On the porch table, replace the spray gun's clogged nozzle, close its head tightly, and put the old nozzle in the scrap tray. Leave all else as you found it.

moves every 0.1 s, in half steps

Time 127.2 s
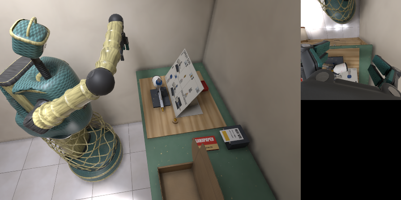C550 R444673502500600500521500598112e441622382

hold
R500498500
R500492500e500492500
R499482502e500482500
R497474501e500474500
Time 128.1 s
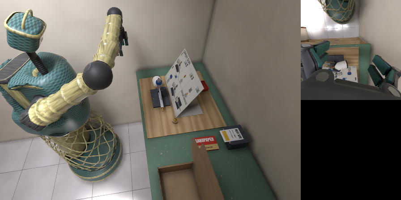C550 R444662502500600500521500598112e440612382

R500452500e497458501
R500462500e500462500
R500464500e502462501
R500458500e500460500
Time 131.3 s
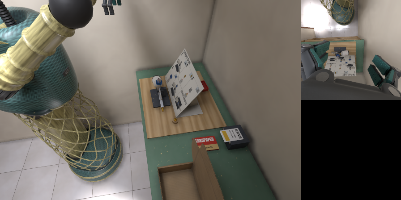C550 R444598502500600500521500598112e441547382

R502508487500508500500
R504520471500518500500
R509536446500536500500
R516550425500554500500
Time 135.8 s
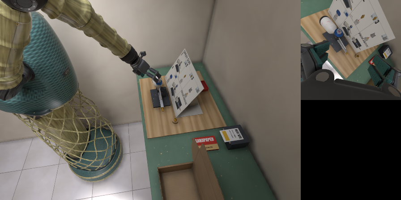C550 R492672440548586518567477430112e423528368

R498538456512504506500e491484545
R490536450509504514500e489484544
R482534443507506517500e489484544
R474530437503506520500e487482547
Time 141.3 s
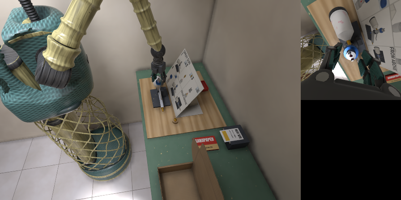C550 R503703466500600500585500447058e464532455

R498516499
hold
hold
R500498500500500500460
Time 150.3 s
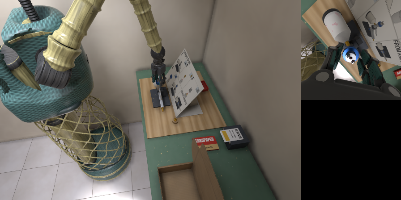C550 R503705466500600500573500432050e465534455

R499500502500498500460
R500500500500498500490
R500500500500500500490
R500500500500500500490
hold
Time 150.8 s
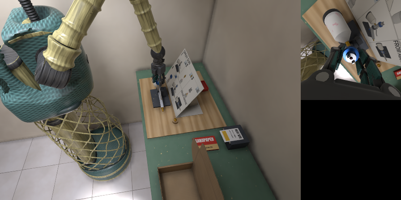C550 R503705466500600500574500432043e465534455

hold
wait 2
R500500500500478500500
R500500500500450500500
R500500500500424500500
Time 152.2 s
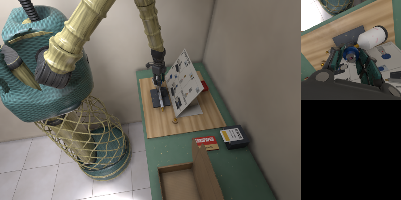C550 R504705467501600500542500591043e476534435

R494500499501396503500
R492500498501394503500e537516431
R492500498499394502500e538520425
R493500496499394502500
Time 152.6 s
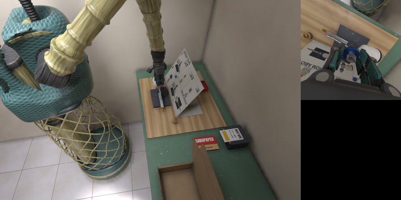C550 R504705467501600500463500593043e483537422

R493500496499394502500
R493500496499394502500
R494500495499394502500e538538421
R494500495499394502500e535542423
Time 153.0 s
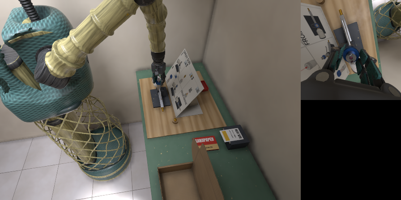C550 R504705467500600501407500537043e491544406

R494500495499394502500e530540432
R496498494497394501500e526538441
R497500496499394502500
R497500496499394502500e517534453
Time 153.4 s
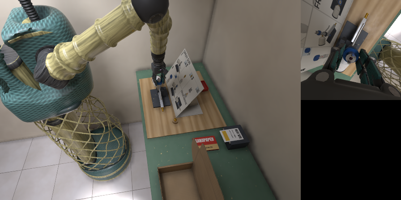C550 R504705467500600500409500458042e497552393

R497500496500396500500e515532458
R497500496500396500500
R497498496500400500500e512528468
R497498496500398500500
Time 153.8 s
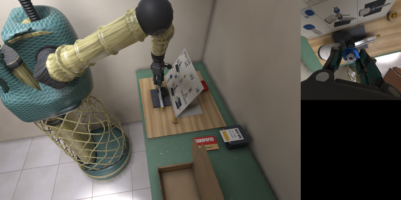C550 R503705467500600500466500406042e500559385

R497498496500398500500e508526471
R496498498500400500500
R496498498500400500500e507526477
R496498498500400500500
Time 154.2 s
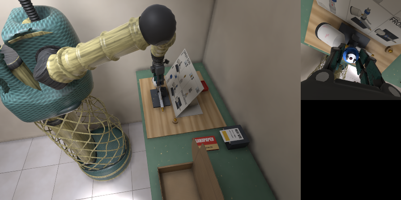C550 R503705467501600500542500409042e502564380

R496498498500398500500e506520476
R496498498500412500500
R496498498499432502510
R496498498499458502500
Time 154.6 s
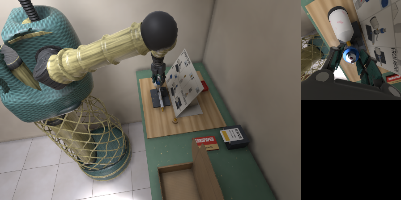C550 R503704466500600500586500449052e502567377

R498500499500484500500
hold
R499500502
R499498502500514500500e501502498
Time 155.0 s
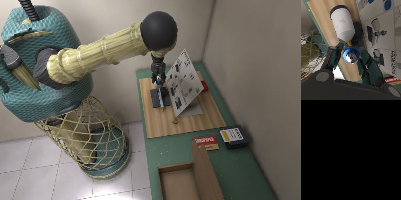C550 R503705466500600500588500452052e502567376

R500498500500536500500
R500500500500562500500
R499500502500586500500e495486513
R499500502500598500500
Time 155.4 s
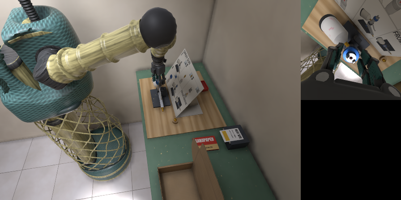C550 R503705466500600500550500413052e502565378

R498500499500600500500e494482520
R498498499500600500500
R499498502500602500500e493478523
R499500502498600499500
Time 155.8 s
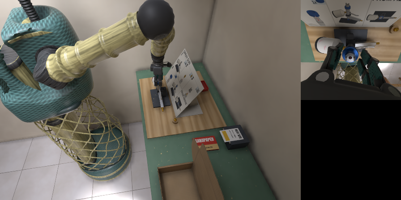C550 R503704466500600500475500403052e500561383

R499500502500600500500e491478527
R500498500500602500500
R501498498500604500500e487474529
R500500500500606500500
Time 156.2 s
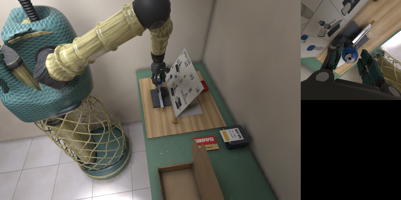C550 R503704466500600500414500449052e498555389

R499500502500606500500e484470539
R499500502499606502500
R499498502499608502500e479466550
R500498500498608499500e475464557
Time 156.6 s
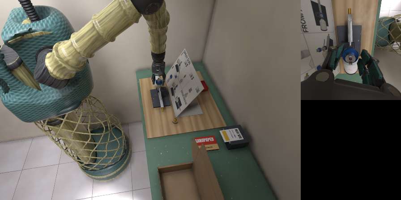C550 R503704466499600500404499529052e494548399

R498500499498606499500
R498500499500604500500
R500498500500604500500e469468565
R500498500500606500500
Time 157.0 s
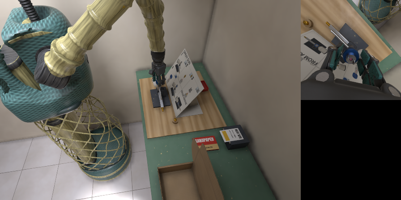C550 R503704466500600500455499589052e487540413

R499500502500606500500e467476569
R499500502498606499500
R500498500498606499500
R500498500500606500500e473486553
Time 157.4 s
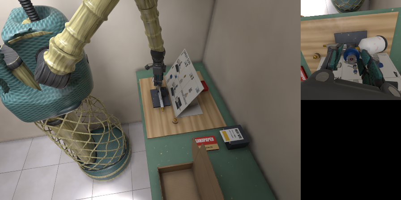C550 R503704466500600500535500594052e479535429

R500500500500606500500
R501500498500604500500
R500500500500606500500
R497500501500606500500e476496542
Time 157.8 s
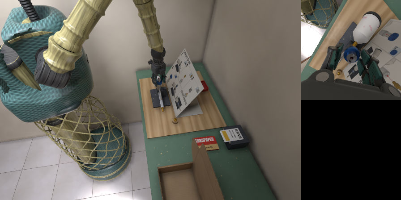C550 R503704466500600500592500539052e474533440

R499500502500606500500
R500500500500604500500
R500500500500604500500e475500541
R500498500498598499500
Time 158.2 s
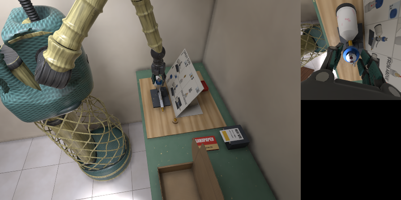C550 R503705466500600500592500461052e469533449

R499498502498578499500e482500531
R499500502500554500500
R501502498500526500500
hold
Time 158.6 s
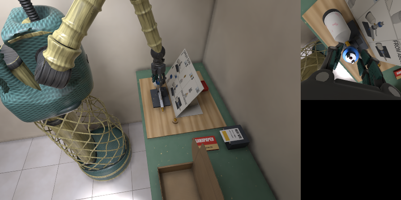C550 R503705466500600500573500432052e466533454

hold
R497498501500500500460
R497498501500500500460
R500500500500500500460
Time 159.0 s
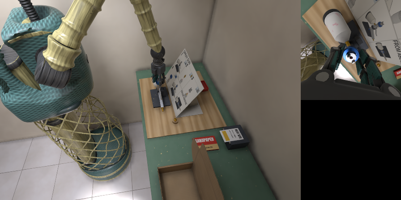C550 R503704466500600500573500432043e466533454

R500500500500500500490
R500500500500498500490
R500500500500498500490
hold
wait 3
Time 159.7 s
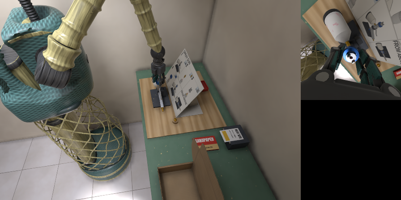C550 R503704466500600500574500433043e466533454

R500500500500478500500
R500500500500452500500
R500500500500424500500
R500500500500404500500
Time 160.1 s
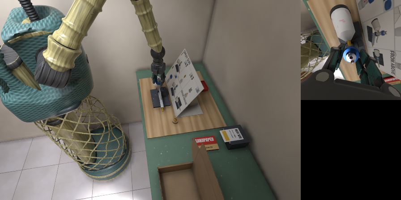C550 R503704466500600500592500462043e468533450

R500500500502396501500
R497500501502394501500
R497498501500394500500e526502450
R497498501499394502500
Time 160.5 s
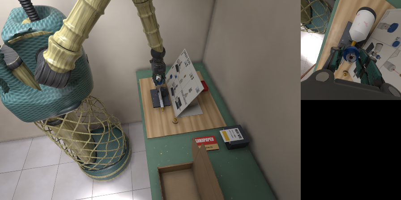C550 R504704466501600500592500540043e473533441

R496498500501394503500
R496498500501394503500
R494498499499394502500
R494498499499392502500e535514432
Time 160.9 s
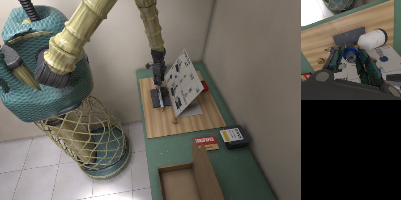C550 R504704467501600500533500594043e478534431

R492498498499394502500
R492498498499394502500
R493498496499396502500e540528417
R493498496498396504500e542536414
